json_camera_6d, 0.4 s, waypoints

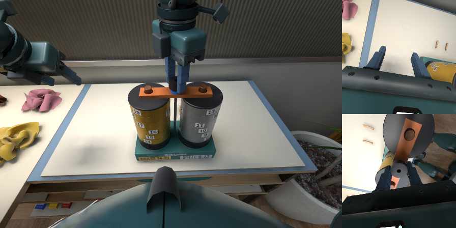R 12 -75 347, 1 68 73, 54 61 -57, 35. L -279 -87 377, -1 18 98, 100 -3 2, 60. Base. Head -2 47. Camera 480, 0 -68 -73
{"right": {"position": [0.012, -0.075, 0.347], "rotation": [0.841, -0.401, 0.364, 0.542, 0.614, -0.574], "gripper": 0.035}, "left": {"position": [-0.279, -0.087, 0.377], "rotation": [-0.032, -0.982, 0.184, 0.999, -0.028, 0.021], "gripper": 0.060}, "base": [0.000, 0.000, 0.000], "head": [-0.035, 0.819]}

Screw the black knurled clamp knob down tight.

{"right": {"position": [0.012, -0.073, 0.347], "rotation": [0.991, 0.090, -0.094, -0.130, 0.725, -0.677], "gripper": 0.046}, "left": {"position": [-0.279, -0.087, 0.377], "rotation": [-0.031, -0.982, 0.184, 0.999, -0.028, 0.020], "gripper": 0.060}, "base": [0.000, 0.000, 0.000], "head": [-0.034, 0.819]}
